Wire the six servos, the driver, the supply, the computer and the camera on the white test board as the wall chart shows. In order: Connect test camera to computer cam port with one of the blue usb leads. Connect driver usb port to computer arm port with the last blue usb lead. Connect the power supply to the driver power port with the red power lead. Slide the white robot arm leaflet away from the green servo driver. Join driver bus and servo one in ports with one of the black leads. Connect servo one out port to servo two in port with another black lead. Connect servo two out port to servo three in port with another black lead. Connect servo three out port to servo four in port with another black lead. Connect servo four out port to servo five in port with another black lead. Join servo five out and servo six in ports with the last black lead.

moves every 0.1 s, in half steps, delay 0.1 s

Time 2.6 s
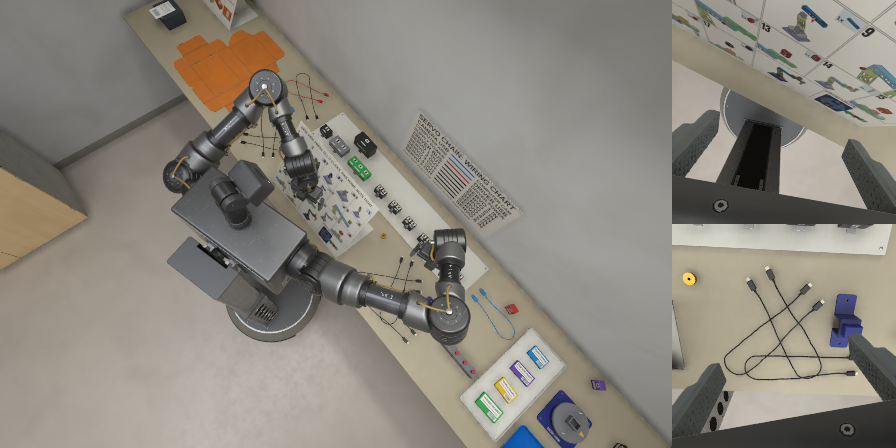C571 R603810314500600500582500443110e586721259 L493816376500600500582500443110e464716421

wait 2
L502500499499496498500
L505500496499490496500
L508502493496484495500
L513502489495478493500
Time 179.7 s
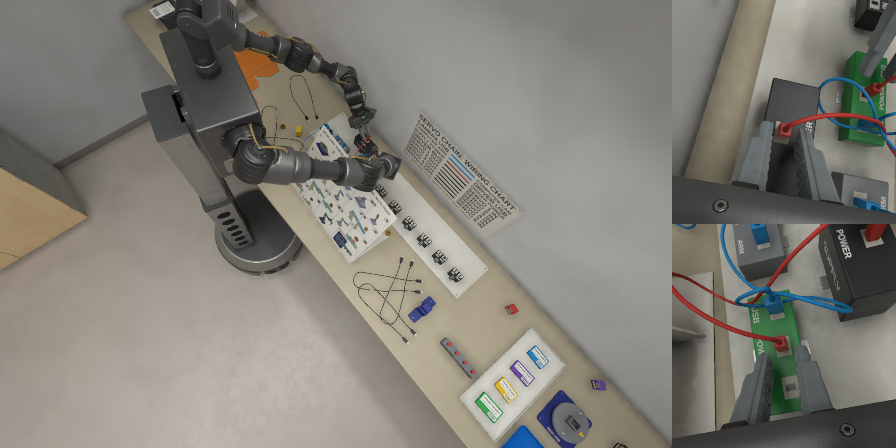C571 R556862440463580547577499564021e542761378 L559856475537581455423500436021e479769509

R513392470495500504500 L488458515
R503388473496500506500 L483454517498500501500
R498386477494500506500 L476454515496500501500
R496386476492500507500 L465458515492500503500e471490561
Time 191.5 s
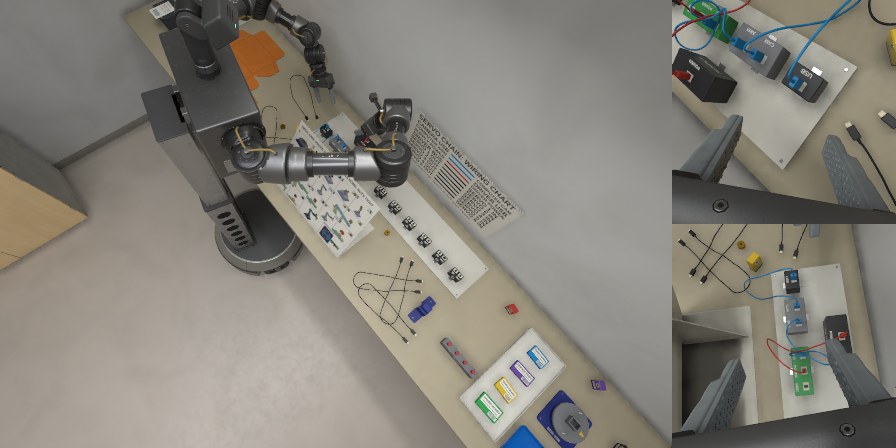C571 R545790446465585539570496571072e552709360 L510840509527585455425548545072e437758561

R504500539514498486500 L494514500514534484500
R499500539512498487500 L494516500512536485500
R499498539513498489500 L492516501512536485500
R497498537515498488500 L492516501512536487500
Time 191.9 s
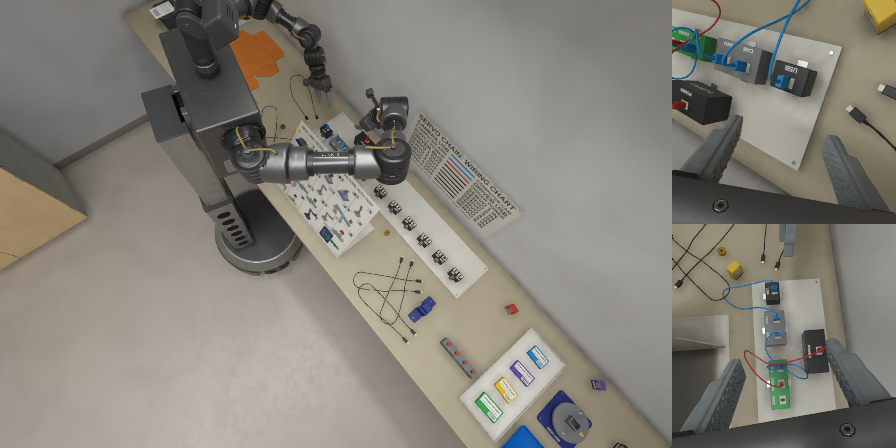C571 R545790453472584546568483571072e552710362 L509843509525586456444550566072e439757560

R496500536514498486500 L492514501512534487500
R493498534512498487500 L492514501510534486500
R493498534512498487500 L492514503510534486500
R490498536515498488500 L491514503512536485500
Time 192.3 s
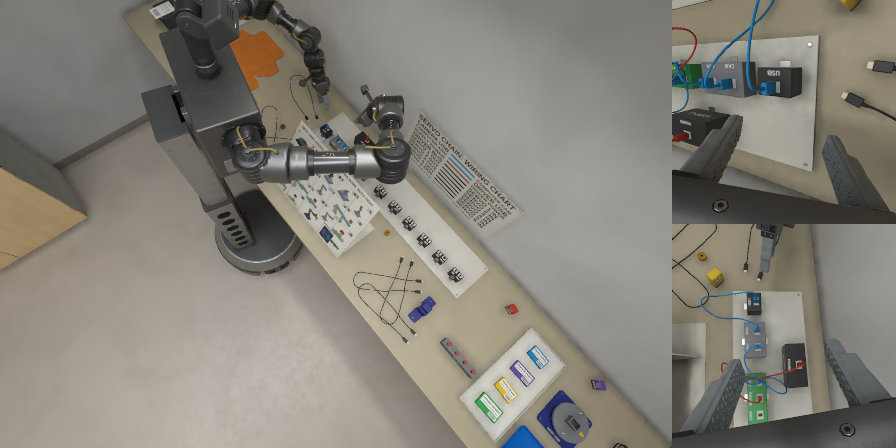C571 R545790461479582554565471570072e552712364 L507846509523587457467549581072e440757560

R490500536515498488500 L492514503512536485500
R489498534513498489500 L492514503510536488500
R488498532512496487500 L492514503510536488500
R486498531512496487500e501506508 L491514503510536486500
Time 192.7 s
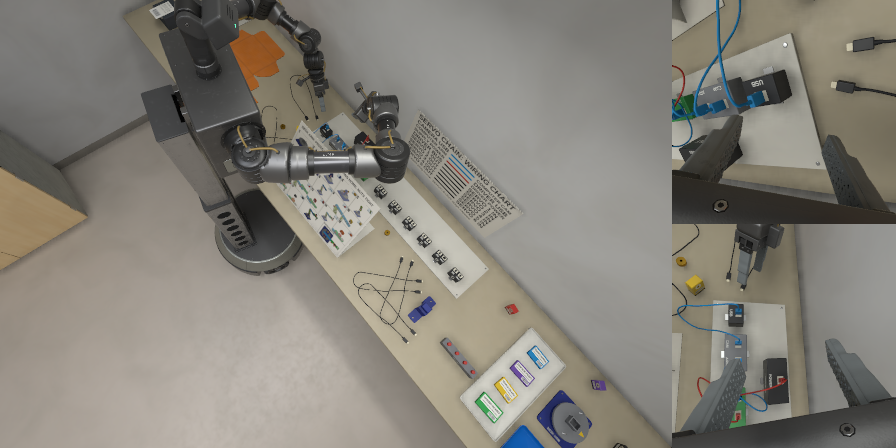C571 R542789468484578561561459568072e553715366 L506849510520589458494544590072e441757560

R483498530513498489500e500510511 L491514505510534486500
R481498530515498488500e500512511 L491514505510536486500
R479498531514498486500e500516513 L493512505510536486500
R480500528512498487500e500518513 L491514503510536488500
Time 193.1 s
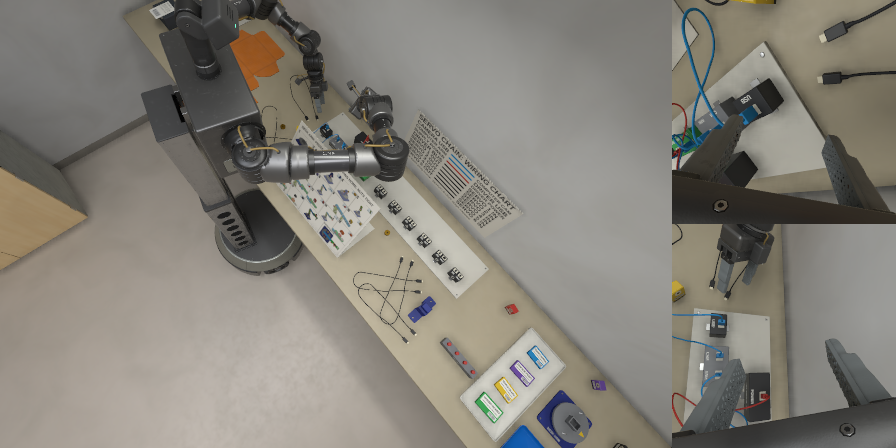C571 R539789474490573568555448565072e553717368 L504852511519589459521537591072e442756559

R479496529513498489500e500518511 L492512507510536488500
R478498527513498489500e500518511 L492514507510536488500
R477496530514498486500 L492514507509536488500
R476498528514496486500 L492512507509536488500
